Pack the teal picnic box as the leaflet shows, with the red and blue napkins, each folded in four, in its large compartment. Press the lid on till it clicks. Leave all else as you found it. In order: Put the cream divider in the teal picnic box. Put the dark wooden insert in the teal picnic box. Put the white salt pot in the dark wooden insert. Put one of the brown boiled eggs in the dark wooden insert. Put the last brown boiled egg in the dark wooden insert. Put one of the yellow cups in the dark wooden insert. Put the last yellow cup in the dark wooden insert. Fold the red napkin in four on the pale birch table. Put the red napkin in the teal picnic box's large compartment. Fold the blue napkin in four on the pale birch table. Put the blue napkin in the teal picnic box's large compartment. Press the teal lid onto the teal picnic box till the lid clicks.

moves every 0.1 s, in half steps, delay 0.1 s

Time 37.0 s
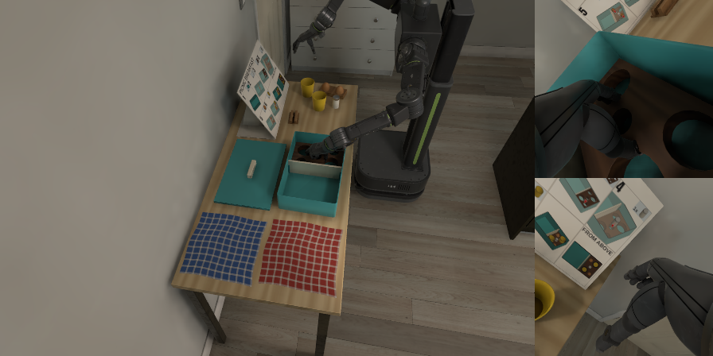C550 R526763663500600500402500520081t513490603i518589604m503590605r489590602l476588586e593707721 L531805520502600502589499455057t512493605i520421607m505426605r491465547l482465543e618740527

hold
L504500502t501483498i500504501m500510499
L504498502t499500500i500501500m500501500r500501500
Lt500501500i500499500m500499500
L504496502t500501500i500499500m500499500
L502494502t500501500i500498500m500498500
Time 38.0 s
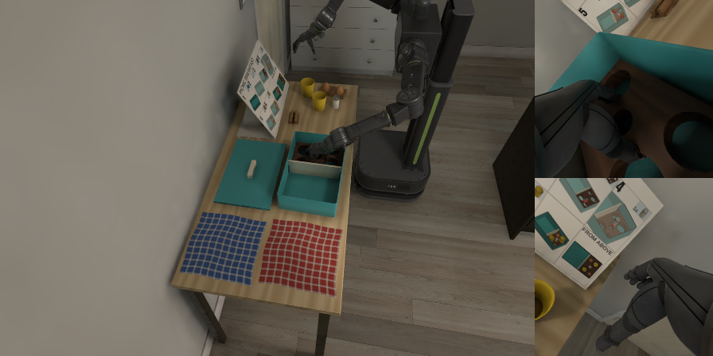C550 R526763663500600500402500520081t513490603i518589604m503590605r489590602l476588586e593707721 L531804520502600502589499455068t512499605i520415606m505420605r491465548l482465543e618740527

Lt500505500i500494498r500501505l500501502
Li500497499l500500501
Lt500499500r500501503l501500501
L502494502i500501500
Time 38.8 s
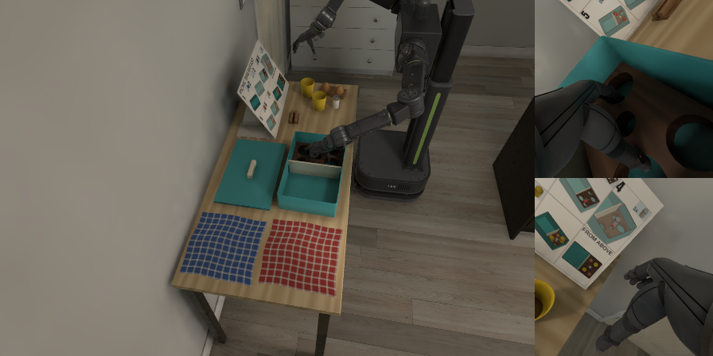C550 R526763663500600500402500520081t513490603i518589604m503590605r489590602l476588586e593707721 L531801520502600502589499455081t513508604i520411604m505413606r492467555l482467548e619739527

L507372514500506500500t500488501i500513502m500508500
L513374530500512500500t500486501i500515501m500511500
L522402559500524500500t500488500i500511500m500511500
L533436587500536500500t500496500i500508500m500512500l501500500
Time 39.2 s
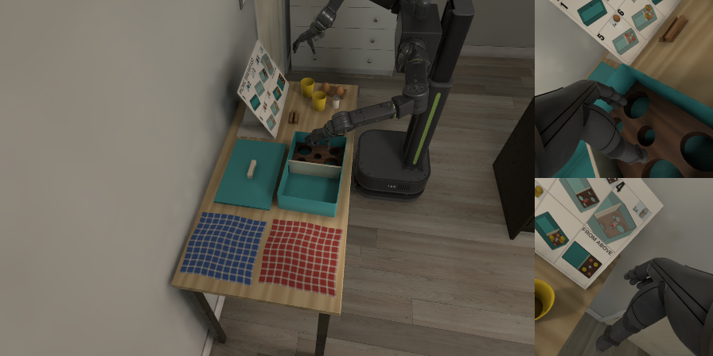C550 R526763663500600500402500520081t513490603i518589604m503590605r489590602l476588586e593707721 L532783522502600502588499453064t513498605i520423606m505420605r492467555l482467550e622733526

L540470607500544500500t500496500i500504500m500505500
L542492614500548500500i500503500m500505500
L542504616502550502500t500491499m500502499
L542510618502550500500t500499500m500502500
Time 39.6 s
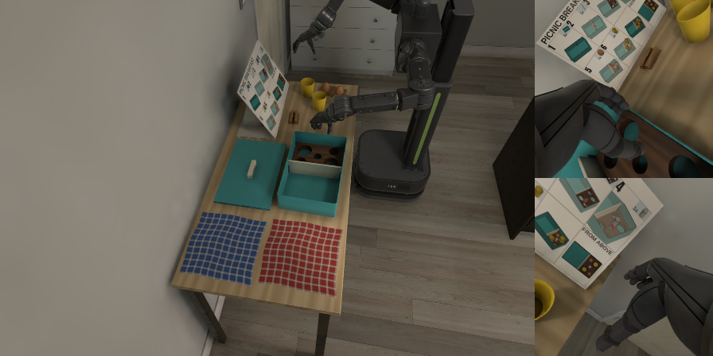C550 R526763663500600500402500520081t513490603i518589604m503590605r489590602l476588586e593707721 L537775536502600500576498435049t513492605i520430606m505429606r492467555l482467550e626728526

L542510618502550500500t500494499i500504499m500504499
L545510620502550500500t500503500i500500499m500500501
L545508620502550502500i500499500m500499500
L545508620502550502500
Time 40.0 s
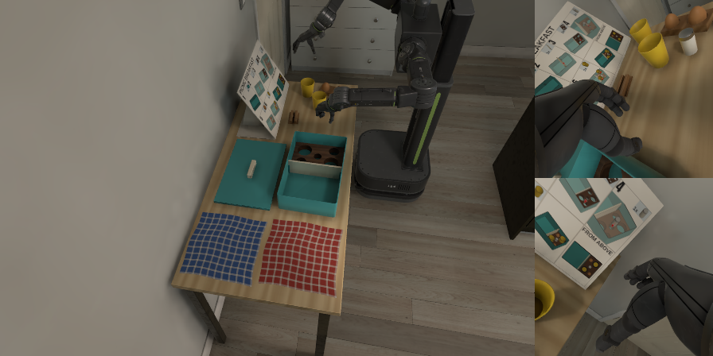C550 R526763663500600500402500520081t513490603i518589604m503590605r489590602l476588586e593707720 L543777555502600499556498417041t513487604i520433605m505433605r492467555l482467550e626728526

L545510620502552500500
L543510620502552500500
L542510618502550500500
L542510618502550502500
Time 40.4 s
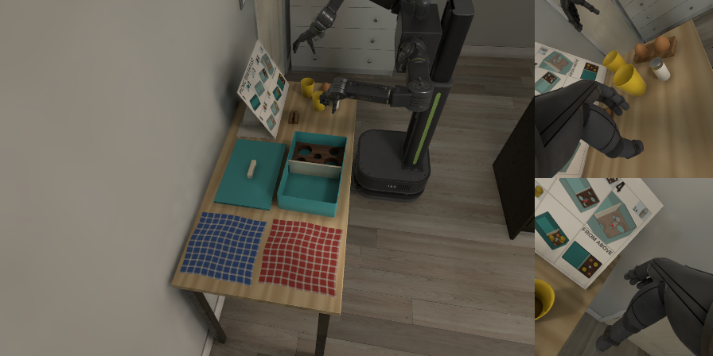C550 R526763663500600500402500520081t513490603i518589604m503590605r489590602l476588586e593707720 L549778574501600499531499405046t513490604i520431605m505431605r492467555l482467550e623732526

L544510618502550502500
L542508618502550502500
L542508614502548500500
L538506607502544500500e425570539
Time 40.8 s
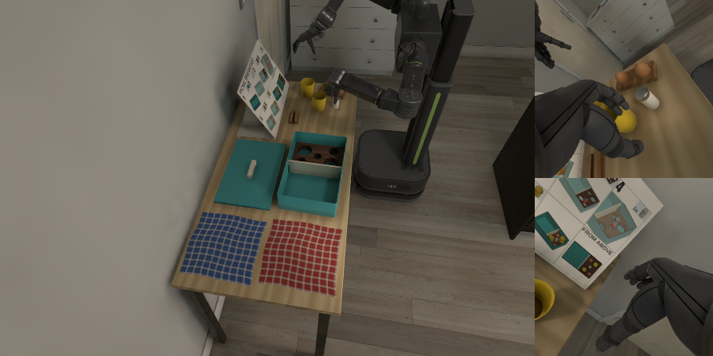C550 R526763663500600500402500520081t513490603i518589604m503590605r489590602l476588586e593707720 L556780592500600499504499400046t513490604i520431605m505431605r492467555l482467550e615742528

L533506589500536500500e437546534
L525502567500528502500e451524528
L518500541500518500500
hold
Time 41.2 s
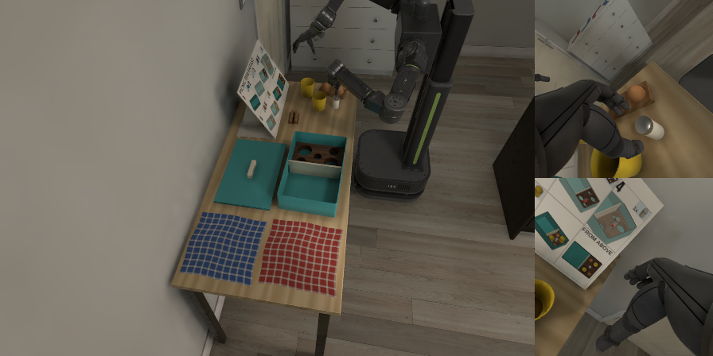C550 R526763663500600500402500520081t513490603i518589604m503590605r489590602l476588586e593707720 L561781608500600499482499402046t513490604i520431605m505431605r492467555l482467550e604751533

hold
hold
L502500502
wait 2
L502518502
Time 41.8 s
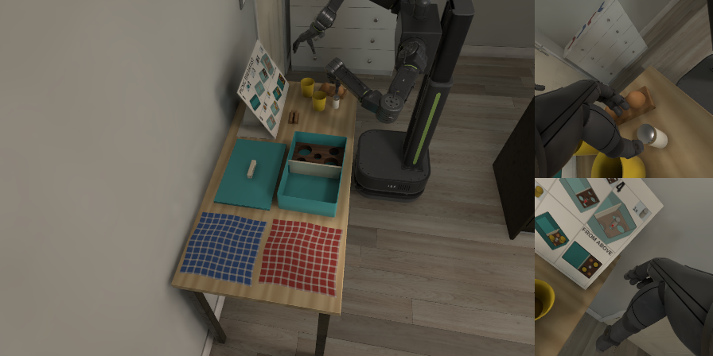C550 R526763663500600500402500520081t513490603i518589604m503590605r489590602l476588586e593707720 L562781610500600500478500402046t513490604i520431605m505431605r492467555l482467550e602752535

L502538502e506496496
L502558502
L502566500500500502500t500497500i500503500m500503500
L502564500t500494500i500505500m500505500
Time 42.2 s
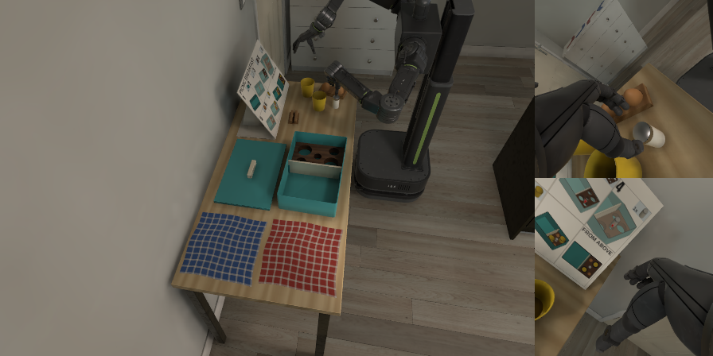C550 R526763663500600500402500520081t513490603i518589604m503590605r489590602l476588586e593707720 L562786610501600500478500402046t513490604i520431605m505431605r492467555l482467550e603752534

L504554502i500505500m500505500
L502534502t500496500i500505500m500505500
Lt500496500i500505500m500505500
Li500506500m500505500
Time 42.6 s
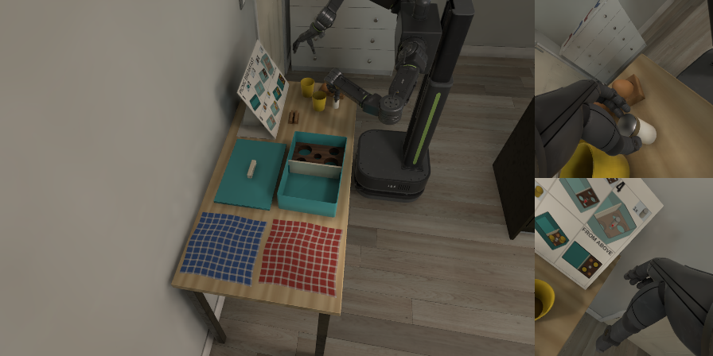C550 R526763663500600500402500520081t513490603i518589604m503590605r489590602l476588586e593707720 L562796610500600500478500402035t513485604i520437606m505437605r492467555l482467550e604753534

Lt500496500i500506500m500505500
Lt500496500i500506500m500505500
Lt500501500i500506500m500501500
Lt500495499i500503499m500502499
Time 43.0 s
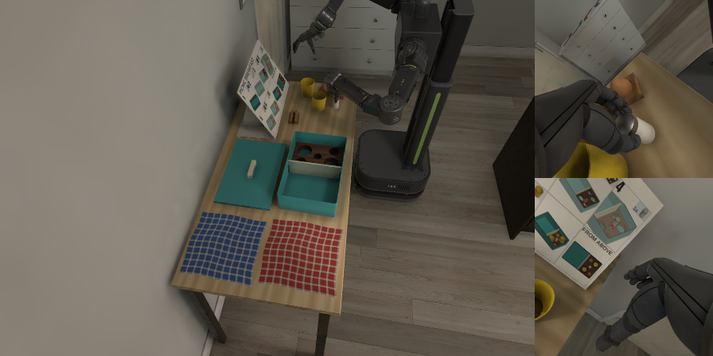C550 R526763663500600500402500520081t513490603i518589604m503590605r489590602l476588586e593707720 L562796610500600500478500402028t513483605i520443606m505442606r492467555l482467550e604754534

L502500500t501488497i499504498m500504498r500500498l500500498
Lt501482496i499505498m500506498
Lt501484496i499506498r500500497
Li499508498m500507498l501500498
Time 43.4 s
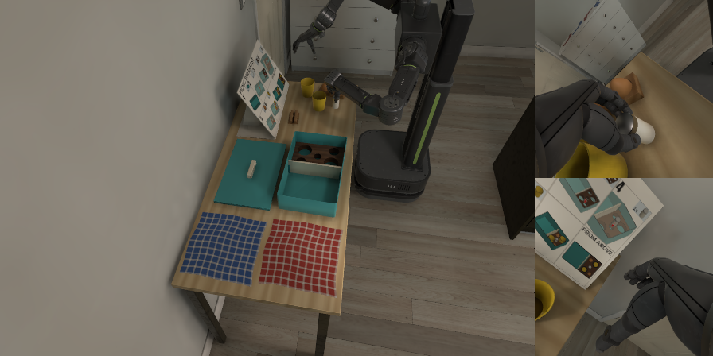C550 R526763663500600500402500520081t513490603i518589604m503590605r489590602l476588586e593707720 L562797610500600500478500402026t513481604i520443605m505442605r492467554l482467548e604754534

Lt501485497r500500498
L502486502r500500498l501499498
L502466502
L498444488500494500500r500500498l500500498
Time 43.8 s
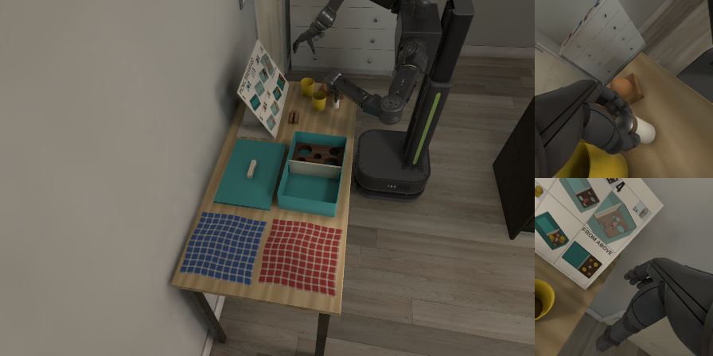C550 R526763663500600500402500520081t513490603i518589604m503590605r489590602l476588586e593707720 L562796610500600500478500402025t513481604i520444605m505442605r492467551l483467546e604753534

L489430460500484500500
L477430429500472500500r500500498l500500498
L468442401500462500500
L462454383500456500500
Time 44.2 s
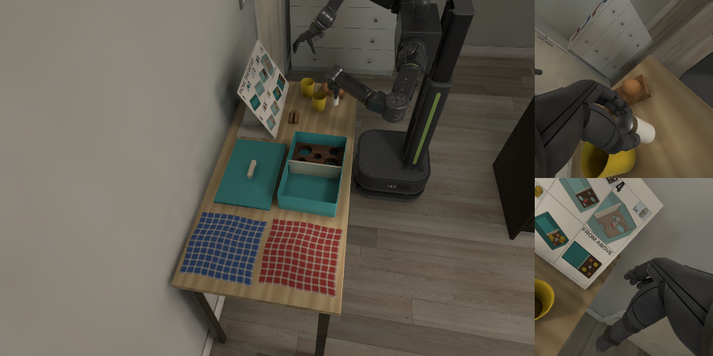C550 R526763663500600500402500520081t513490603i518589604m503590605r489590602l476588586e593707720 L559786603500600500487500401025t513481604i520444605m505442605r492467549l482467544e607749532

L459460373500452500500
L457462372500450500500r500499499l500499499
L457462372498450500500
L459464371498450500500
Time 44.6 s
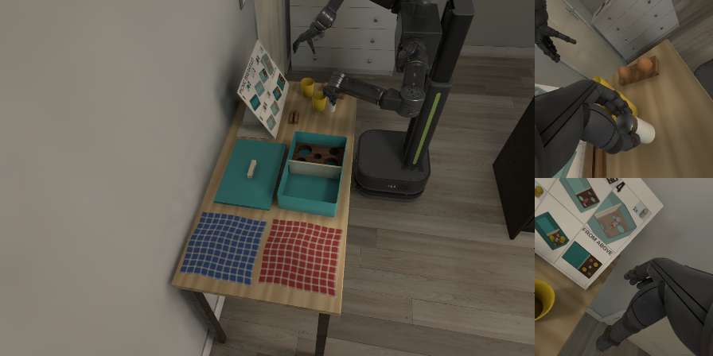C550 R526763663500600500402500520081t513490603i518589604m503590605r489590602l476588586e593707720 L552779583500600501514501401025t513481604i520444605m505442605r492466548l482466543e618739527

L459464369498450500500
L459464369498450500500t502485496r500499499l500499500
L457464370498450500500
L457464370498448500500
